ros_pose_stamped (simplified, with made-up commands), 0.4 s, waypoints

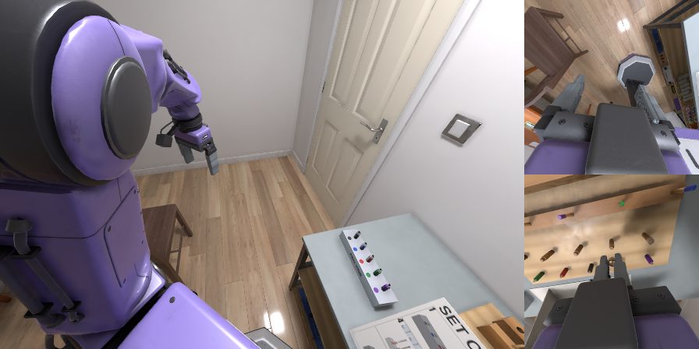R 286 -662 125, 0 -1 -100, -73 -69 0, 13. L 382 411 422, 0 0 -100, 0 -100 0, 94. Base. Camera 121 42 758, 63 37 -68, 51 -86 0
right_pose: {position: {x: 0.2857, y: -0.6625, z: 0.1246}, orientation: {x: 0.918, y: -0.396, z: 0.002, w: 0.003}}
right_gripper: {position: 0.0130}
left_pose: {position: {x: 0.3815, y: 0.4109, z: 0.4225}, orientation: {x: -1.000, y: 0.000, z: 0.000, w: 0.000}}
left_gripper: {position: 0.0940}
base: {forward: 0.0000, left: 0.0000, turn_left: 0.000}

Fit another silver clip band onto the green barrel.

right_pose: {position: {x: 0.3106, y: -0.6153, z: 0.2053}, orientation: {x: 0.916, y: -0.400, z: -0.001, w: 0.000}}
right_gripper: {position: 0.0000}
left_pose: {position: {x: 0.3817, y: 0.4110, z: 0.4224}, orientation: {x: -1.000, y: 0.000, z: 0.000, w: 0.000}}
base: {forward: 0.0002, left: 0.0000, turn_left: 0.000}
